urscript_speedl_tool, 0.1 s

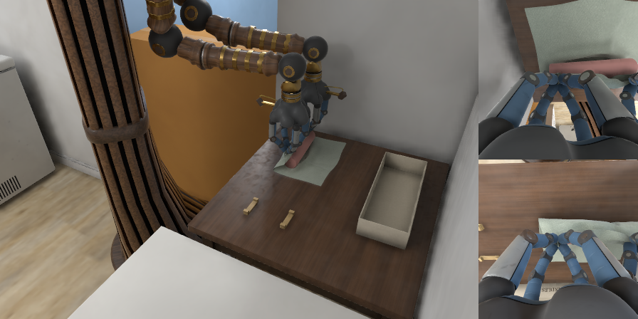R 139 713 1062, 0 100 0, 97 0 23, 7, tips 0 -13 177, 13 0 176, 0 13 176, -13 0 176. L 226 713 1204, -1 100 0, 23 0 -97, 6, tips 0 13 177, 13 -1 177, -1 -12 176, -11 -2 176. Base. Camera 1611, -2 58 81, 100 4 0

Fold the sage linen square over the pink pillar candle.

speedl(in_tool([-0.053, 0.054, 0.013, 0.00, 0.00, 0.00]), a=5) # right
rq_move(255) # right
set_thumb([0.000, 0.000, 0.000]) # right
set_index([0.000, 0.000, 0.000]) # right
set_middle([0.000, 0.000, 0.000]) # right
set_ring([0.000, 0.000, 0.000]) # right
speedl(in_tool([0.053, 0.054, 0.015, 0.00, 0.00, 0.00]), a=5) # left
rq_move(255) # left
set_thumb([0.000, 0.000, 0.000]) # left
set_index([0.000, 0.000, 0.000]) # left
set_middle([0.000, 0.000, 0.000]) # left
set_ring([0.000, 0.000, 0.000]) # left
set_base([0.000, 0.000, 0.00])
